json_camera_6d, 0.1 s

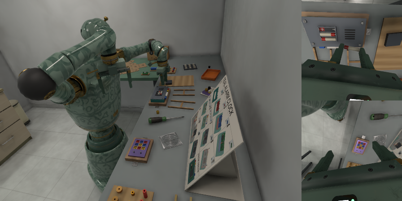R -149 -57 757, 11 85 52, 96 -23 17, 110. L 94 -128 1171, 14 84 53, 43 -53 73, 43. Base. Camera 1404, -12 -85 -51
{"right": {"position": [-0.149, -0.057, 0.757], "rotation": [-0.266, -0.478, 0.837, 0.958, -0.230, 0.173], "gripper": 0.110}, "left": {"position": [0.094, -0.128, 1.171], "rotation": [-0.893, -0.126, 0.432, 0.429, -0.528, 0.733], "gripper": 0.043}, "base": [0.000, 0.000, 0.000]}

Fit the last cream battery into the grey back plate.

{"right": {"position": [-0.149, -0.056, 0.756], "rotation": [-0.267, -0.479, 0.836, 0.957, -0.231, 0.173], "gripper": 0.110}, "left": {"position": [0.058, -0.100, 1.143], "rotation": [-0.925, -0.089, 0.370, 0.359, -0.525, 0.772], "gripper": 0.037}, "base": [0.000, 0.000, 0.000]}
